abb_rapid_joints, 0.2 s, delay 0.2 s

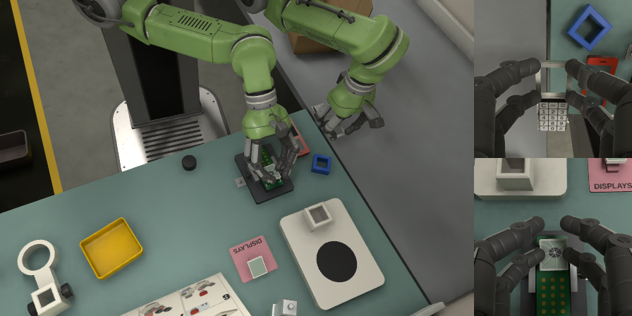R joints -50 -1 52 43 -4 -79 160, 531 170 84, 61 7 -79, 12 -99 0, 14, tips 18 -15 147, 18 15 147, -18 17 147, -18 -17 147. L joints 21 -8 47 71 55 -142 131, 462 345 84, 0 0 -100, 12 -99 0, 22, tips 18 18 145, 18 -20 146, -18 -20 146, -18 21 146. Torso joints 706. Base. Camera 843 -41 792, -45 18 -88, 29 96 5
T_ROB_R: MoveAbsJ [-49.5,-0.9,52.1,43.3,-4.2,-79.4,159.5], vmax, fine, tool0;
T_ROB_R: g_MoveTo 13.9;
T_ROB_R: Set_thumb [18.4,-15.0,146.6];
T_ROB_R: Set_index [18.4,14.9,146.8];
T_ROB_R: Set_middle [-18.4,17.4,147.4];
T_ROB_R: Set_ring [-18.4,-16.7,147.3];
T_ROB_L: MoveAbsJ [20.9,-8.5,47.1,71.4,55.4,-142.1,131.4], vmax, fine, tool0;
T_ROB_L: g_MoveTo 22.1;
T_ROB_L: Set_thumb [18.4,18.4,145.5];
T_ROB_L: Set_index [18.4,-19.7,146.0];
T_ROB_L: Set_middle [-18.4,-19.7,145.9];
T_ROB_L: Set_ring [-18.4,21.3,146.2];
Set_torso [705.6];
Set_base [0.0,0.0,0.0];

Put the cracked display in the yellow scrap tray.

T_ROB_R: MoveAbsJ [-44.1,-10.9,59.2,50.8,-0.5,-83.1,155.7], vmax, fine, tool0;
T_ROB_R: g_MoveTo 14.2;
T_ROB_R: Set_thumb [18.4,-14.6,146.7];
T_ROB_R: Set_index [18.4,15.2,146.9];
T_ROB_R: Set_middle [-18.4,11.4,145.4];
T_ROB_R: Set_ring [-18.4,-10.7,145.2];
T_ROB_L: MoveAbsJ [20.9,-8.5,47.1,71.4,55.4,-142.1,131.5], vmax, fine, tool0;
T_ROB_L: g_MoveTo 7.6;
T_ROB_L: Set_thumb [18.4,-5.1,134.0];
T_ROB_L: Set_index [18.4,17.3,125.0];
T_ROB_L: Set_middle [-18.4,15.7,126.4];
T_ROB_L: Set_ring [-18.4,-16.2,125.8];
